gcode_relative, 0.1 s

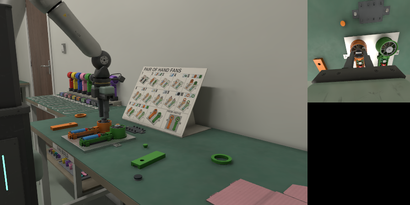R 42 -398 79, 0 0 -100, -100 0 0, 28. Base. Camera -834 82 304, 75 -64 -18, -65 -76 -1

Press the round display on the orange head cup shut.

G91 G1 X0.0 Y0.0 Z0.5
